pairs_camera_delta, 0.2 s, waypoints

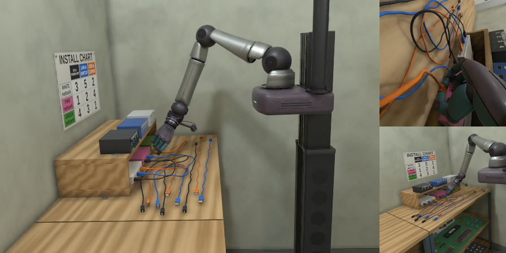R -145 122 1562, -52 83 20, -3 22 -98, 4, tips 18 33 106, 18 60 108, 6 45 63, -10 43 56, -22 42 51. Base. Camera 496, -5 -97 -22

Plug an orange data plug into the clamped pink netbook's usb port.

position x=-1 y=+0 z=+0 rotation rx=+0.0 ry=+0.0 rz=+0.1 grip=-4 thumb thumb_x=+0 thumb_y=+4 thumb_z=-2 index index_x=+1 index_y=-5 index_z=-3 middle middle_x=+0 middle_y=+0 middle_z=+0 ring ring_x=+0 ring_y=+0 ring_z=+0 little little_x=+1 little_y=+0 little_z=+0 | base forward=+0 left=+0 turn_left=+0.0
